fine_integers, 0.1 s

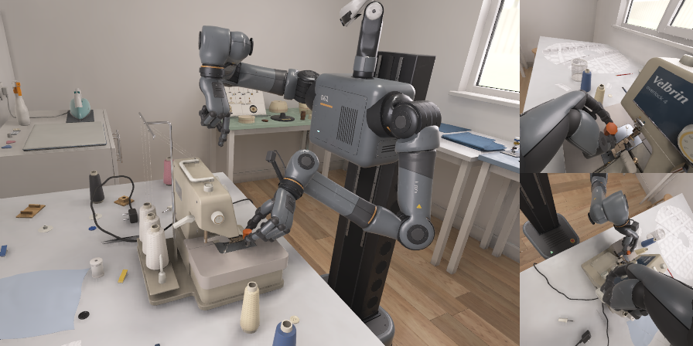R 520 -89 1068, 22 -52 -83, -16 82 -55, 0, tips 35 77 95, 30 110 121, 6 40 65, -13 38 60. L 510 173 868, 66 -29 -69, -26 -95 15, 7, tips 16 -30 123, 25 -62 125, 6 -45 64, -14 -43 56. Base. Camera 849 767 1312, -47 -79 -38, -87 49 6
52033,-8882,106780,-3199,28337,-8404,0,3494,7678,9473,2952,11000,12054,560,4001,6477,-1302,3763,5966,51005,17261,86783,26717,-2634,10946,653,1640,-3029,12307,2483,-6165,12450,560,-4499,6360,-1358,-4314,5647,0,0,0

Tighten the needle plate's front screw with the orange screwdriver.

52040,-8912,106772,-3201,28339,-8397,0,3485,7665,9430,2939,10962,12061,560,4003,6468,-1281,3768,5956,50952,17121,86868,27280,-657,11359,0,1907,-4259,11987,2387,-5006,12058,560,-4505,6360,-1350,-4322,5649,-4,1,-3
